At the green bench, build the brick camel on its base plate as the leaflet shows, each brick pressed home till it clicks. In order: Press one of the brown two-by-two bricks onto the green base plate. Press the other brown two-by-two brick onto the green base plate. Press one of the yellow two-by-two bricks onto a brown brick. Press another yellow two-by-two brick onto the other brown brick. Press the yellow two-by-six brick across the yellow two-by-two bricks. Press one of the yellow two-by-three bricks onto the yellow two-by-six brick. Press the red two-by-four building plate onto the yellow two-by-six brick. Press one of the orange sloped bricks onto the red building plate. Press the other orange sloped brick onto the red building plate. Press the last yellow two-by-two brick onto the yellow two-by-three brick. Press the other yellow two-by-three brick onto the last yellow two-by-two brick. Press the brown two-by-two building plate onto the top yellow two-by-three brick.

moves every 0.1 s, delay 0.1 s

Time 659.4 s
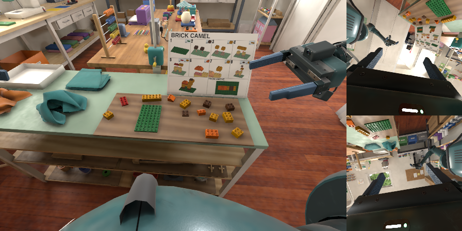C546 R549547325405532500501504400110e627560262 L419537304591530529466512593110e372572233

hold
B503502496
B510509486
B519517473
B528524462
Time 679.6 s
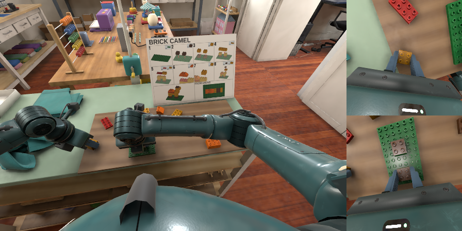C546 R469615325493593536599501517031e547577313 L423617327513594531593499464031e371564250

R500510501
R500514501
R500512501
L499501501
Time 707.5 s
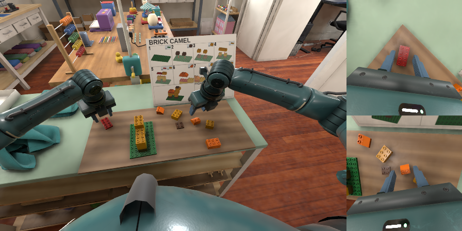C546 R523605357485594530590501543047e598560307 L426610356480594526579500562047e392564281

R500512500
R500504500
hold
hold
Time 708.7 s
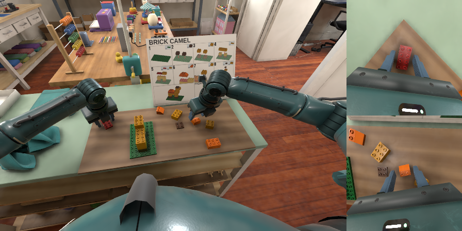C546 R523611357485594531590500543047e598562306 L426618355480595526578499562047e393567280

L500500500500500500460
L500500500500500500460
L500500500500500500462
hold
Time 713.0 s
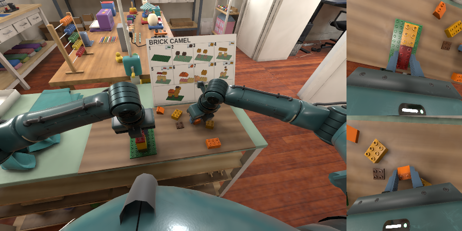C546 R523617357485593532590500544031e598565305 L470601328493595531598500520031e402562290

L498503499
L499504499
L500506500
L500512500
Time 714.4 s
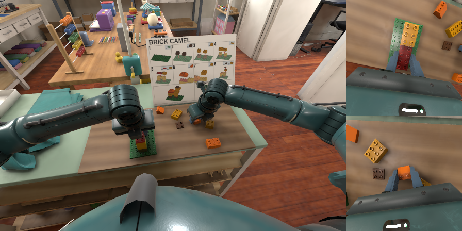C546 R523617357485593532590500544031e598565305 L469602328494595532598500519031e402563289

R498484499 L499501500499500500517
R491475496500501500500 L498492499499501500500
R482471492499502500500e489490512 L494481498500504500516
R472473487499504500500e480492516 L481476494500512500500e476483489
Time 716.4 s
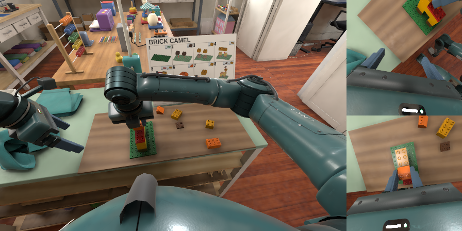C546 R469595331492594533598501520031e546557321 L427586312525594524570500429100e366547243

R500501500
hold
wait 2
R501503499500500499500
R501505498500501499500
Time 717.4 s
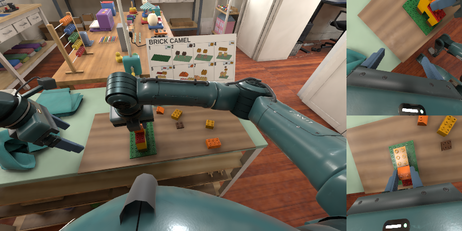C546 R469598331494594533598500519031e546558321 L427586313525594524570500429100e366547243

R500505500
R500504500
R501503501
R502504502
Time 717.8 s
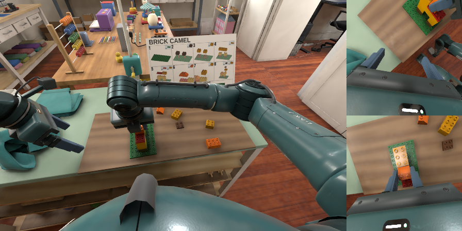C546 R469599331493594533598500519031e546559321 L427586313525594524570500429100e366547243

R500504502
R499504502
R498504500500500499500
R499504498
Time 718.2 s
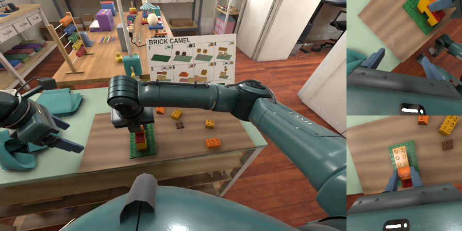C546 R469599331493594533598500520031e546559321 L427586313524594524570500429100e366547243

R500504498
R501506499
R501510500
R500513501
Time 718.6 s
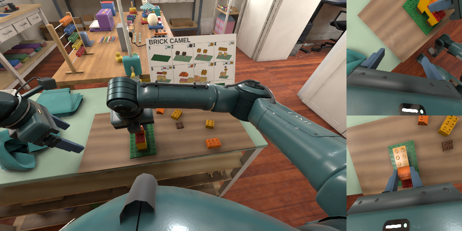C546 R469600331494594534598500520031e546559321 L427586313525594524570500429100e366547243

R500512501
hold
R500508500
R501504500
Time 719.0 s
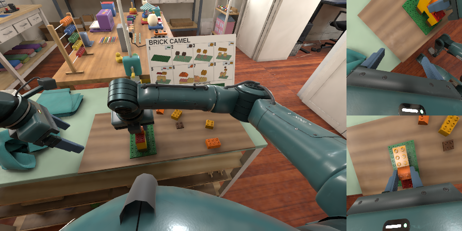C546 R469600332493594535598500520031e546560321 L427586313524594524570500429100e366547243

R501503499
hold
hold
hold
R500502500499500499516
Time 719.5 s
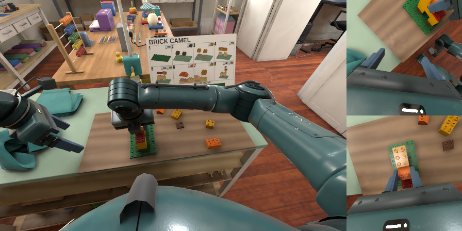C546 R469600331493594534598500520031e546560321 L427586313525594524570500429100e366547243

R500500500
R500491500499499500500
R501482503499497500500
R504477513500489500500
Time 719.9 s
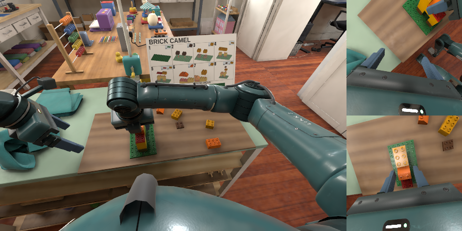C546 R469599331494594533598499520047e546559321 L427586313525594524570500429100e366547243

R508477524501480501500
R511483533501472501500e531486504
R513491537501468501500e532489502
R513496539501466501500
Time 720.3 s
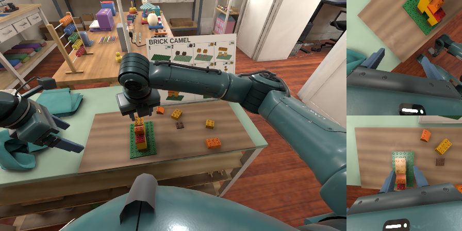C546 R471591338486594532592500540047e554554322 L427586313525594524570500429100e366547243

R513500538501466501500
R513501537501466501500
R513502536501467501500
R513508534500468501500
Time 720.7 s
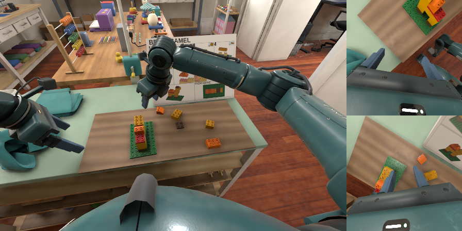C546 R477590356470593521557500582047e564552322 L427586313525594524570500429100e366547243

R513516532500470501500
R509525524501477501500
R506529516501485501500
R503530507501492500500
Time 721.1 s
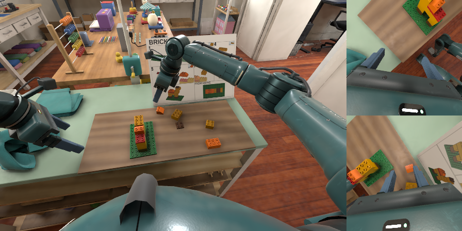C546 R483596370463593506519501598047e563554322 L427586312524594524570500429100e366547243

R502529503501497500500
R500526501
R500520500
R500512499
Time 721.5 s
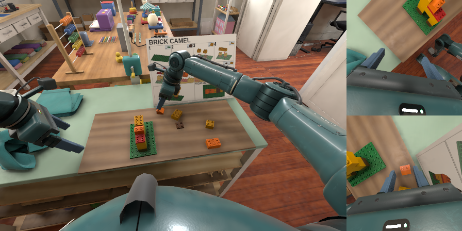C546 R484608372462592504512500599047e561560321 L427586313524594524570500429100e366547243

R500504500500500500500
hold
hold
R499506501
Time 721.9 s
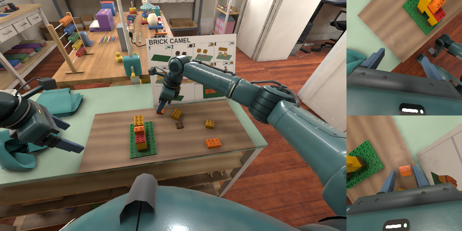C546 R483611372462592504511500599047e561561320 L427586313525594524570500429100e366547243

R499513502500500501500
R499517502e498504499
R500514501
R500508500
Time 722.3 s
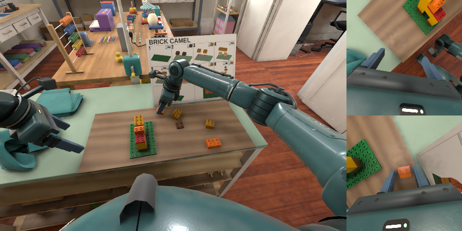C546 R483616372461592504511501599047e560563320 L427586312525594524570500429100e366547243

hold
hold
R500500500500500500460
R500500500500500500460
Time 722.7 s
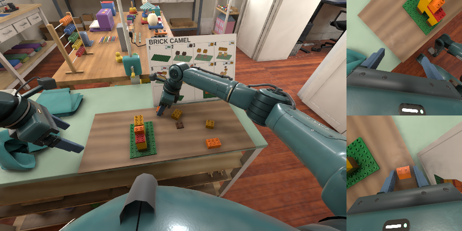C546 R483618372461592504511500599047e560563320 L427586313525594524570500429100e366547243

R500500500500500500460
R500500500500500500465
hold
hold
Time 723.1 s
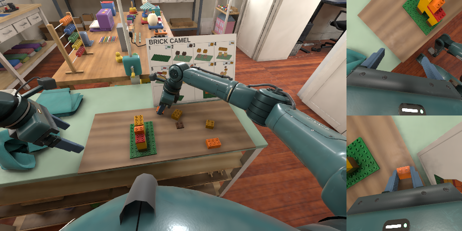C546 R483618372461592504511500599031e560563320 L427586313525594524570500429100e366547243

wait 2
R500493500
R500485500
R500474500
R500467500
R500461498500502500500
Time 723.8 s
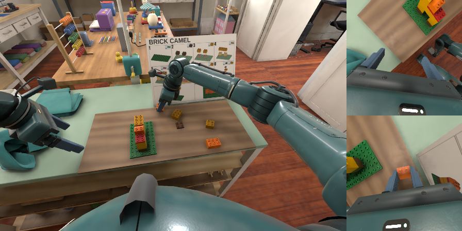C546 R483612372461592504511500599031e561561320 L427586313525594524570500429100e366547243

R498460494500504499500
R495463485500511499500
R493469476500519500500
R490480466500526500500e512492500
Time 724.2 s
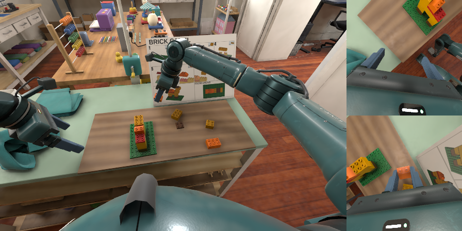C546 R482597370462592506516500599031e563554322 L427586313525594524570500429100e366547243

R489490459499530500500
R488497456499532500500
R488500456499533500500
R488501456499533500500
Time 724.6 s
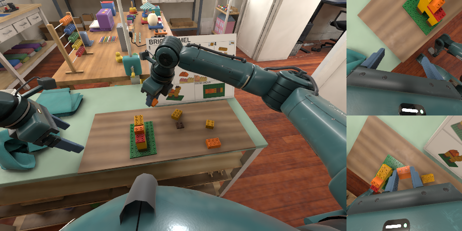C546 R478589353469592522558500582031e566553322 L427586313525594524570500429100e366547243

R488501456499533500500
R489501456500533500500
R490502459500531500500e465501500
R492504467500525500500e472497500
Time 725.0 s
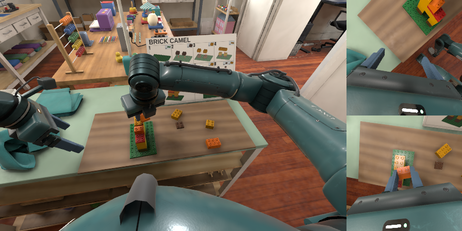C546 R473590334482592534589500546031e556554322 L427586313525594524570500429100e366547243

R494506476499518500500e479493500
R497508487499509500500e489495500
R499507496e498500500
R500505500
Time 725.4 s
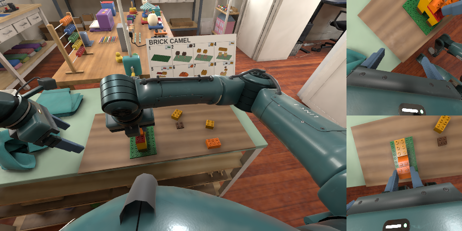C546 R470592324492592538598500520031e546553322 L427586313525594524570500429100e366547243

R500504500
hold
R500501500500501500500
hold
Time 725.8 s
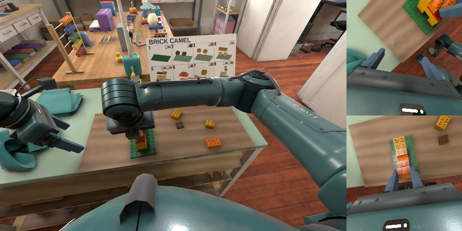C546 R470594323492592537598500520031e546553322 L427586313525594524570500429100e366547243

hold
R501502500
R501504500501499501500
R501506500
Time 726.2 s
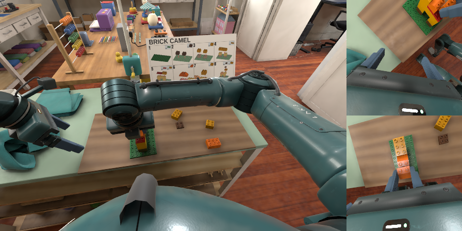C546 R470594323492592537598500520031e546554322 L427586313525594524570500429100e366547243

R501508500
R500509500
R500509500
R500507500
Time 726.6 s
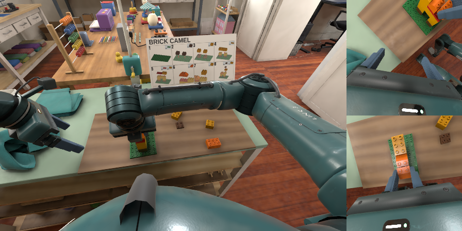C546 R471597323491592538598501520031e547555322 L427586313525594524570500429100e366547243

R500505501
R501503501
R501503502
R500503502
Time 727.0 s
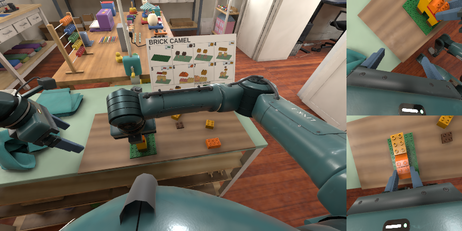C546 R470599324491592538598501520031e548556322 L427586313524594524570500429100e366547243

R498502501
R498502500
R499502499
R500503499
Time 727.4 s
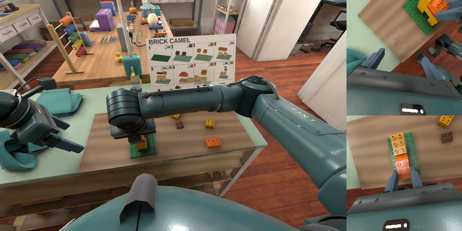C546 R470599324492592538598501520031e547556322 L427586313524594524570500429100e366547243

R500505500
R500509500
R500513501
R500511501
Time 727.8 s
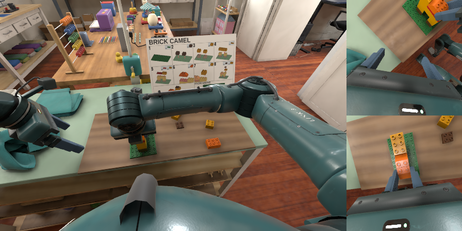C546 R470600324491592539598501520031e548557322 L427586313524594524570500429100e366547243

hold
R500507501
R500503500
R500502500
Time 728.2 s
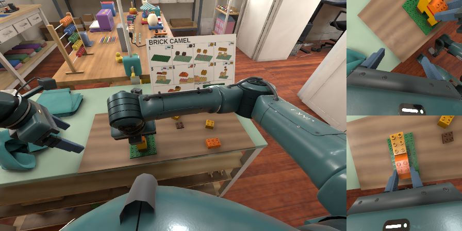C546 R470600324491592539598501520031e547557322 L427586313524594524570500429100e366547243

hold
hold
hold
R500501500499500500516
R500499500
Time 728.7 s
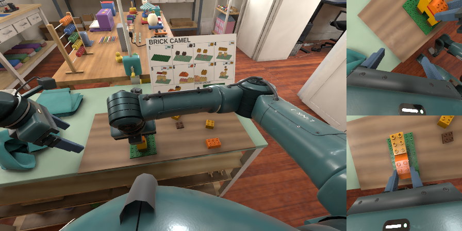C546 R470600324491592539598501520031e547557321 L427586313525594524570500429100e366547243

R501491500
R504482502500501500500
R516476507499503500500
R530475513499506500500e526478505
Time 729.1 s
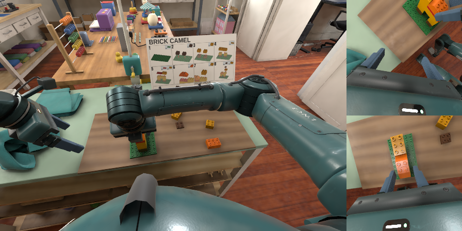C546 R471597324492592538598501520047e548555322 L427586313525594524570500429100e366547243

R542483518499508500500e540475504
R549493520499510500500e546485499
R552499522498511499500e548495495
R553500522498511499500
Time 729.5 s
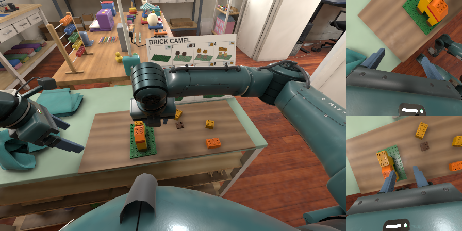C546 R487589331496593538600501509047e563548323 L427586313525594524570500429100e366547243

R553500522498510499500
R553500522498510500500
R553501522499510500500
R553502522499510499500e541496480
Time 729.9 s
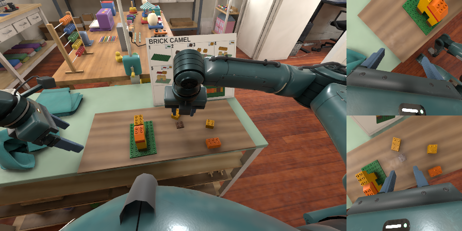C546 R510589340501594535600501493047e584547318 L427585313525594524570500429100e366547243

R549506521499510499500
R544511519499509500500
R533521514499507500500
R523529510499505500500
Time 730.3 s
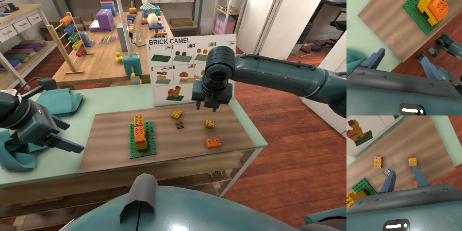C546 R529591348506594533598500481047e599548309 L427586313525594524570500429100e366547243

R512532505
R506531502
R502527501
R500522500
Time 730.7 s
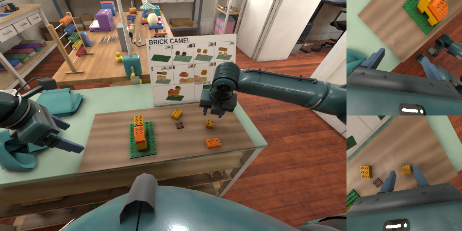C546 R537603352508595531597500475047e603552305 L427586312525594524570500429100e366547243

R499513499500501500500
hold
R500500500
hold
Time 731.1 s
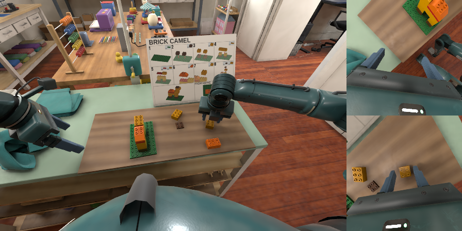C546 R538611352508595531597500474047e602555305 L427586313525594524570500429100e366547243

R500501500
R500508499501500500500e500499500
R500515498
R500517499
R500517500
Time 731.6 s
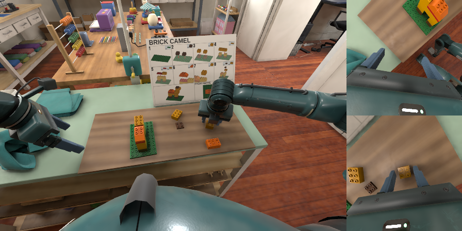C546 R538615351508594532597500474047e602555305 L427586313525594524570500429100e366547243

R500510500
hold
hold
R500500500500501500460
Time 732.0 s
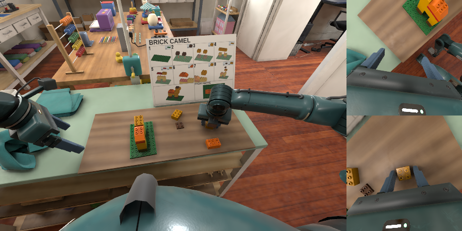C546 R538619351508594532597500474047e602557305 L427586313525594524570500429100e366547243

R500500500500501500460
R500500500500500500460
hold
hold
